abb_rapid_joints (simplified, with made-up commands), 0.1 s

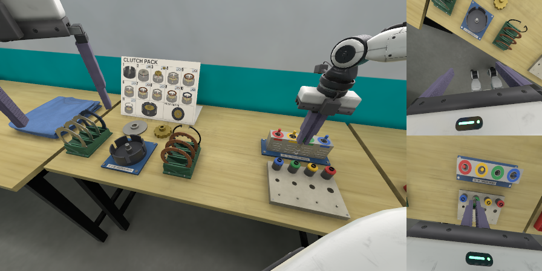R joints -2 122 -15 106 120 -67 44, 357 -491 158, 0 1 -100, -62 -78 -1, 9. L joints 129 15 -108 68 -53 98 -130, 493 87 349, 0 0 -100, 0 -100 0, 128. Torso joints 320. Base. Camera 146 -36 516, 68 -32 -66, -43 -91 0
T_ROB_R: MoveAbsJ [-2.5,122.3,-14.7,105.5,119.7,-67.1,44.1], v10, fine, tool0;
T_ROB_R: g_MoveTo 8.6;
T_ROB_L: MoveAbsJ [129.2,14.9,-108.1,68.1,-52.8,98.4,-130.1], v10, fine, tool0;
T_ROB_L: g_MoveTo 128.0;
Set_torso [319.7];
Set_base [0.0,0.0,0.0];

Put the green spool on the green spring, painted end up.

T_ROB_R: MoveAbsJ [-6.1,120.5,-12.0,94.2,120.8,-71.4,35.9], v500, fine, tool0;
T_ROB_R: g_MoveTo 4.9;
T_ROB_L: MoveAbsJ [129.2,14.9,-108.1,68.0,-52.8,98.5,-130.1], v10, fine, tool0;
Set_base [-0.3,0.0,0.0];
